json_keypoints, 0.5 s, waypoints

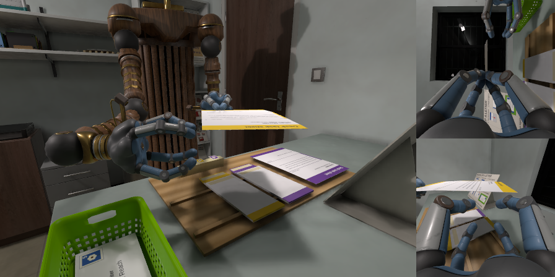R 869 -151 193, 33 94 0, 67 -24 -71, 70, tips 0 -45 179, 45 0 179, 0 45 179, -45 0 179. L 696 10 244, 94 -34 4, -21 -68 -71, 0, tips 0 9 179, 10 -1 179, 0 -11 179, -10 -1 179. Base. Camera 1309 -275 330, -90 35 -26, 37 93 -2
{"right": {"points": [829.1, -264.6, 193.2, 839.4, -140.9, 225.0, 899.1, -162.1, 161.6], "thumb": [0.0, -44.6, 178.8], "index": [45.1, -0.3, 178.6], "middle": [-0.2, 44.6, 178.8], "ring": [-45.1, 0.4, 179.1]}, "left": {"points": [582.8, 50.3, 239.2, 693.6, 3.2, 236.5, 697.9, 16.8, 250.7], "thumb": [0.0, 8.9, 178.8], "index": [10.5, -0.7, 179.0], "middle": [0.0, -10.8, 179.4], "ring": [-10.3, -0.8, 178.7]}, "base": [0.0, 0.0, 0.000]}

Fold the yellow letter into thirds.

{"right": {"points": [840.6, -227.0, 200.6, 850.7, -103.4, 232.7, 910.5, -124.3, 169.3], "thumb": [0.0, -44.9, 178.8], "index": [45.2, -0.3, 178.6], "middle": [-0.2, 44.4, 178.8]}, "left": {"points": [582.8, 50.3, 239.3, 693.6, 3.4, 236.6, 697.9, 16.9, 250.7], "thumb": [-0.5, -12.5, 164.4], "index": [-16.6, -0.6, 160.9], "middle": [0.4, 19.0, 158.1], "ring": [17.7, 1.1, 158.7]}}
